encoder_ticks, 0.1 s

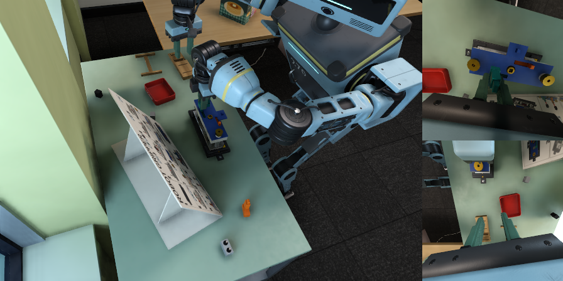R joints 138 42 -87 98 -76 102 140, 519 -217 223, 0 0 -100, 99 12 0, 37. L joints 123 1 -84 77 90 -96 -111, 514 -58 121, 0 0 -100, 12 99 0, 17. Torso joints 334. Base. Camera 857 549 874, -32 -49 -81, -89 44 9
3623,2527,1053,3159,1184,3204,3645,37,3448,2064,1097,2923,3069,951,783,17,334,0,0,2048

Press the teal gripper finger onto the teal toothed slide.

3623,2527,1053,3158,1184,3204,3645,37,3437,2066,1095,2930,3065,958,785,9,334,0,0,2048
